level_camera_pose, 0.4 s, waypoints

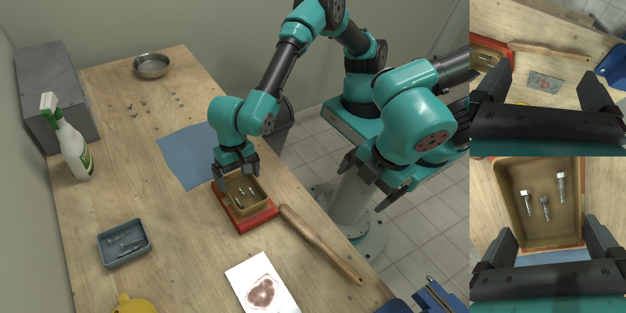R 22 656 493, 14 96 -26, -87 -1 -49, 94. L 280 511 368, -9 99 7, 57 11 -82, 94. Camera 732, 2 76 65, 100 -2 0
R506664373514596474413499451094 L570628342491599507557511418094

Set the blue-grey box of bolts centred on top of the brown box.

R499651385514596474413500451094 L553628343460589523567546441094
